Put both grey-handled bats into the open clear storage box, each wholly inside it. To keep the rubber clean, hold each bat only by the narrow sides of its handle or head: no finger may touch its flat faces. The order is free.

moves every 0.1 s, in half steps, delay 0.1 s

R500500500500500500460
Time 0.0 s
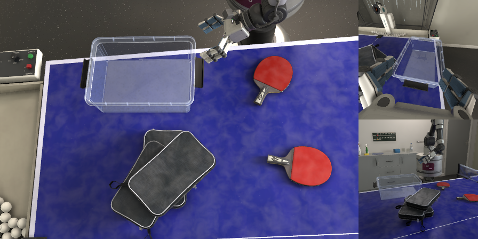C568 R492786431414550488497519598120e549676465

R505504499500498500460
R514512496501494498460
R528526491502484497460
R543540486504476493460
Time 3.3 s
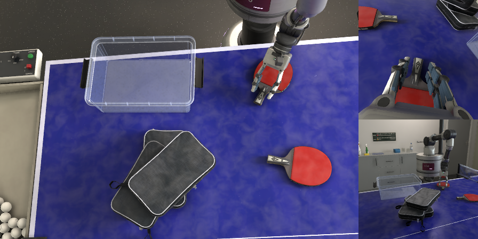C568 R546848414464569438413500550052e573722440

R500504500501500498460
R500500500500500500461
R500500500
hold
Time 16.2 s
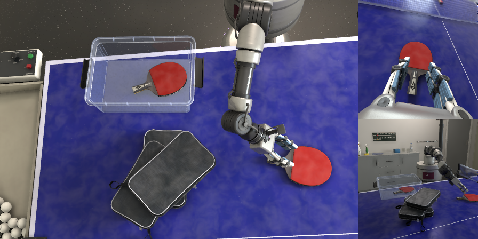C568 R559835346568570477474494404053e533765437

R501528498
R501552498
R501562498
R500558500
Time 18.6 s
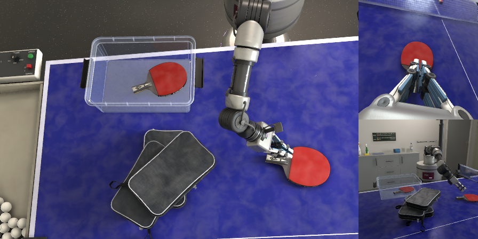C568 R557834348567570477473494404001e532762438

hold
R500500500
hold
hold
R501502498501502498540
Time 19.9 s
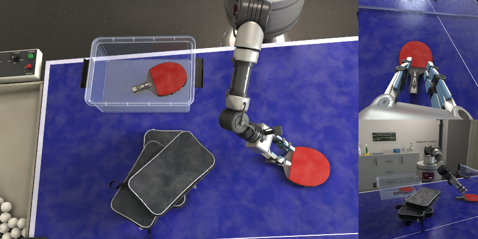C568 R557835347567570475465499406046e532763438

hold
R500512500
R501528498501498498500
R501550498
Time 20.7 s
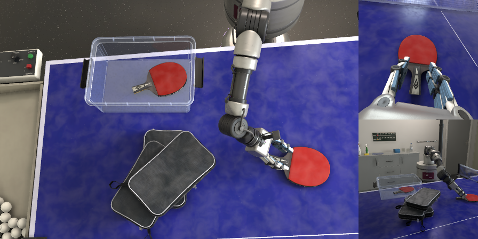C568 R557846347568569476466500406055e532776437

R500510500500500500460
R501504498500500500460
R498500499500500500460
R500498500500500500465
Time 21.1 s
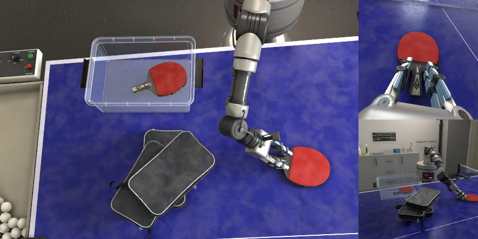C568 R557849346568569476466500406035e532779438

hold
hold
hold
hold
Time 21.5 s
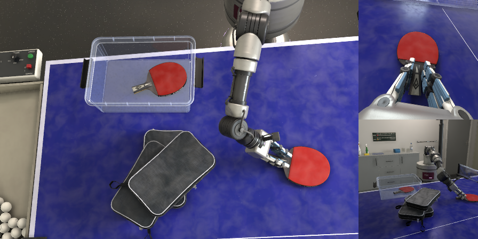C568 R557849346568569476466500406026e532779438

R498498508
R498496520
R496496535
R497498545
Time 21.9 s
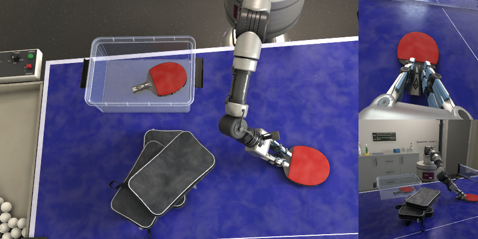C568 R557849348568569476466500406026e532774437

R495500539
R498502527500500500526
R499502513
hold
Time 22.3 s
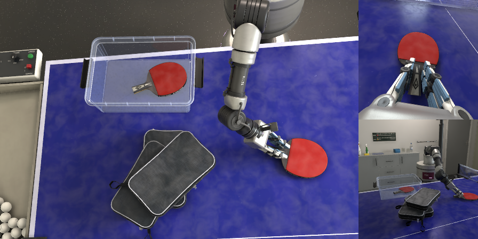C568 R556849355568569475466500406027e531761438

hold
hold
hold
hold
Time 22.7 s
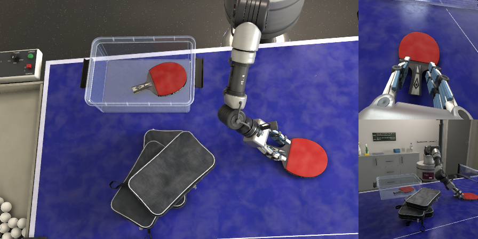C568 R556849356568569475466500406052e531760439

hold
R501502498500498500500
hold
R502502497500494500500
R503500495500494500500
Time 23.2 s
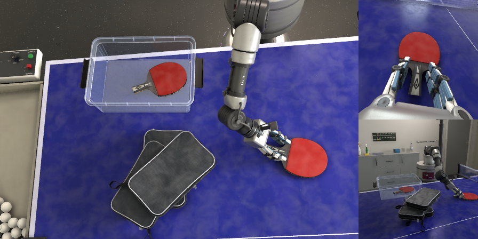C568 R556849356568569476467500406052e531761438

R503500495500494500500
R502502497500496500500
R501500498
hold
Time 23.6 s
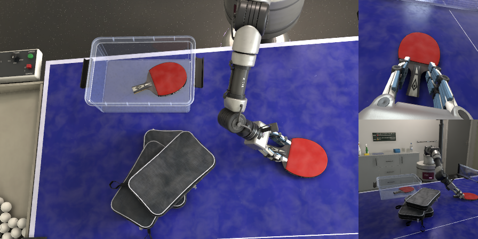C568 R557849355569569479471500404052e531765438

hold
R500500500500500500460
R500500500500500500460
R500500500500500500460
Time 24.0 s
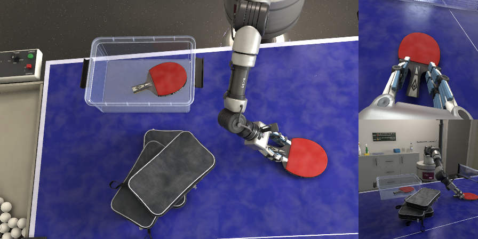C568 R557849355569569479471500404050e531765438

R500500500500500500460
R500500500500500500461
hold
hold
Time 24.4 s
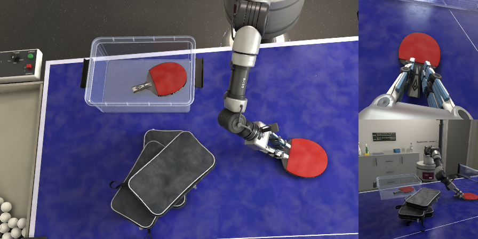C568 R557849355569569479471500404026e531765438

hold
hold
hold
R500494500
R500484500
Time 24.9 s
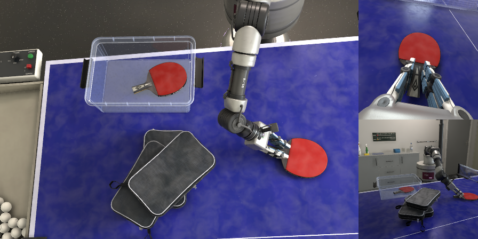C568 R557849355569569479471500404025e531765438

R497468501
R495454501
R490444506
R487442506
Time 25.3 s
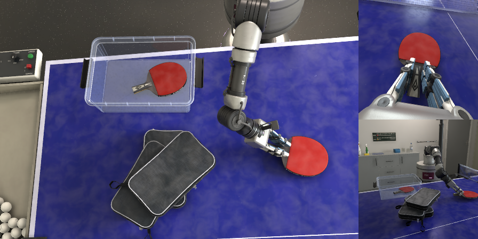C568 R556843355569570479471500404025e531760438

R489454507
R492470505
R496486502
hold
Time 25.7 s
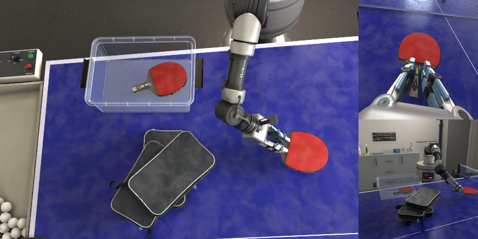C568 R554835356569570479471500404025e530753440

hold
hold
R496494502501502498500
R489486507503506499500
R477474512504512498500
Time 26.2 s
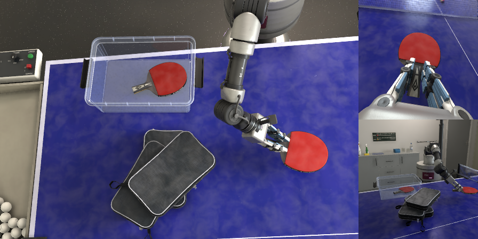C568 R554834356569570479470500405025e530752440

R465464519505518499500
R452452525508526498500
R445444530510532499500
R437442532508536498500
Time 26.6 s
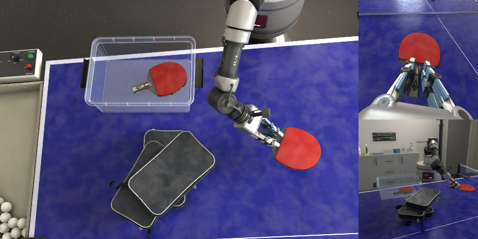C568 R546826360565570472456505410025e527741444

R434444533507538500500
R431450534507540500500
R431452534507540500500
R431458534507540500500
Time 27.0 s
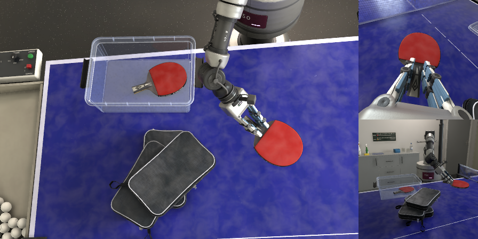C568 R533815367556572458433509426025e524724455

R431460531504540500500
R432466532503540502500
R433470530503542502500
R433472530503542502500
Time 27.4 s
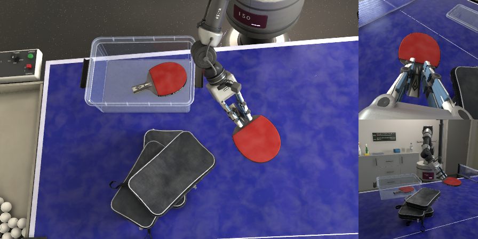C568 R519808374541574446415510449025e523713465

R435474531503540499500
R435478531502540501500
R432478532502542501500
R436478534502540501500
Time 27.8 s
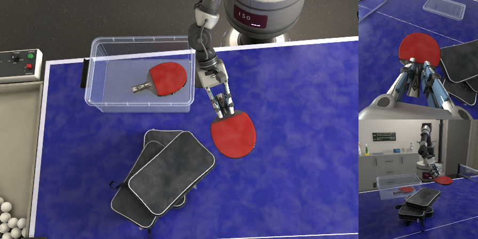C568 R505803380524575438404511476025e523705474

R435478536502540501500
R435480538499542502500
R434480540499542502500
R435482543499540502500
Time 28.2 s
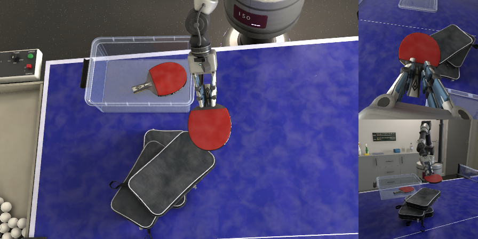C568 R492799387504575434401510505025e525699481

R433482542499542502500
R437484544499542502500
R437484547499542502500
R436484548499540502500
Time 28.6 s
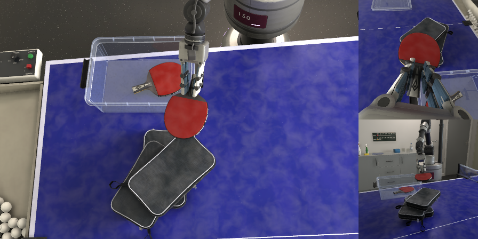C568 R479795396485575435406509533025e526695487

R438486549499540502500
R437486551498542503500
R439486552496542502500
R441488553496542502500
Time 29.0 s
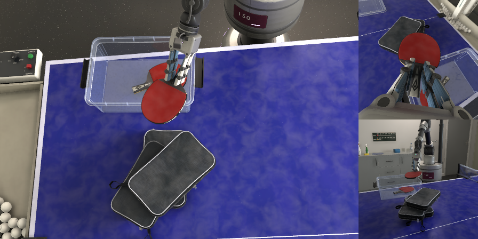C568 R466793406466574442419509559025e528693492

R442496551499542502500
R442502547499542502500
R444510544499542502500
R447520538501542503500
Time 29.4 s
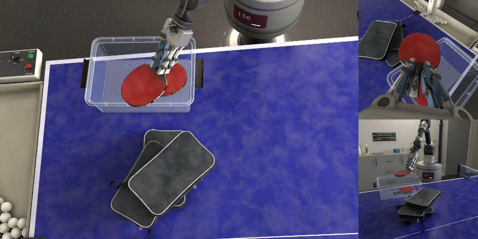C568 R454792417450573453440509579025e528692494

R451532531501540503500
R455544525502540501500
R458558519503540502500
R463576511505542503500
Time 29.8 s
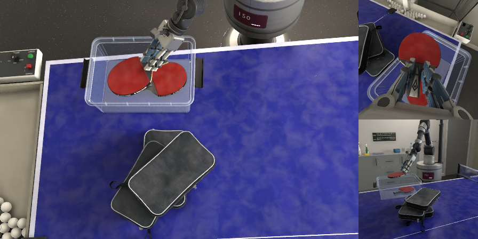C568 R445800423438573471465508593025e524696489

R467590501507540504500
R472606493509538505500
R478612487508534507500
R487612487505528508500
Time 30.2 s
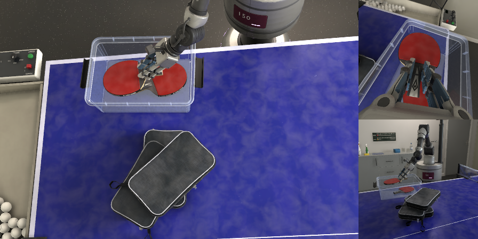C568 R438819424431572493492502600025e516708474

R490600489503520506500
R494584494
R498568496499504502500
R501546498
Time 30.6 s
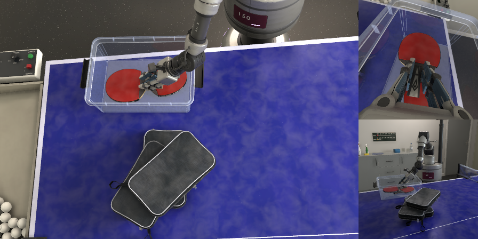C568 R436838422429570504505500600025e510726461

R503528499
R501512498
R500506500502500501517
hold
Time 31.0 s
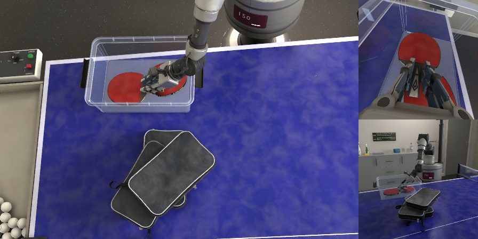C568 R436843422428570503505500600025e509731459

hold
hold
hold
hold
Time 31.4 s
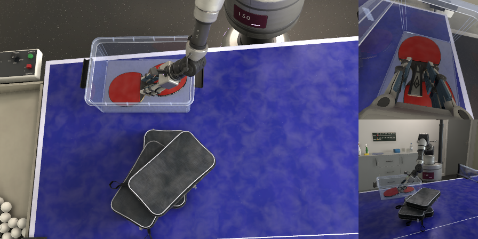C568 R436844422428569504505500600042e509732458

hold
hold
R500490500500500500510
R500478500500500500540
R502454501500500500540
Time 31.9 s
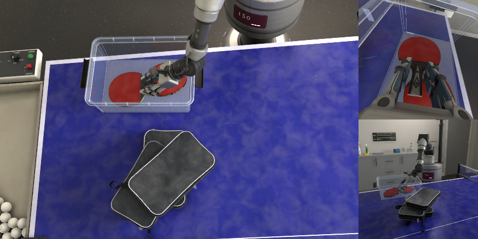C568 R436842422428569504505500600045e509731458

R505436503500500500540
R514416508500500500540
R523408516500500500540
R530404520500500500540
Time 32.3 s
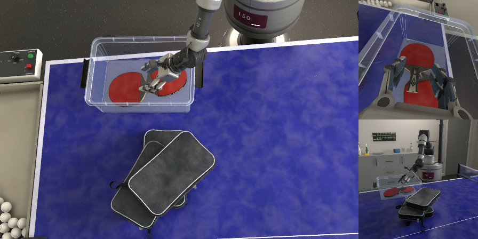C568 R438829423428569504505500600077e512722463

R533408522500500500539
R532418521
R527432518
R519454511
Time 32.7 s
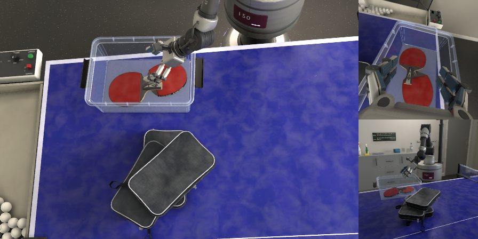C568 R444811427428569503505500600111e520708472

R510472506
R505488503
hold
hold
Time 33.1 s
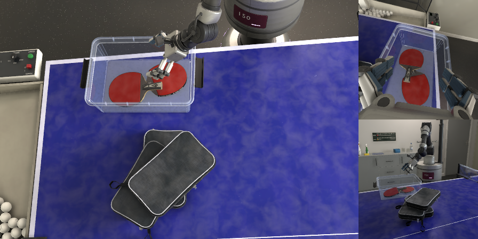C568 R446805429428569503505500600120e523703476

hold
hold
hold
hold
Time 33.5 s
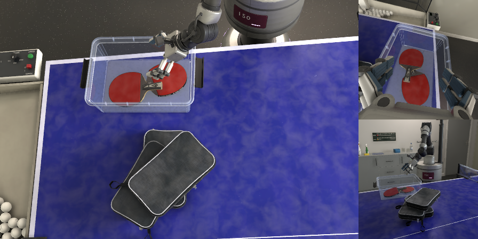C568 R446806429428569504505500600120e524703476

hold
hold
hold
hold
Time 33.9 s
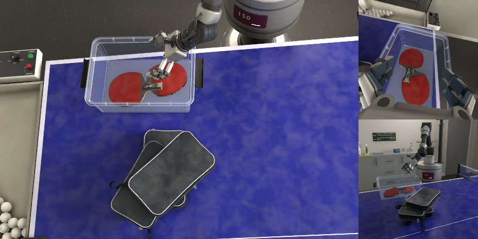C568 R446806429428569504505500600120e523703476

done
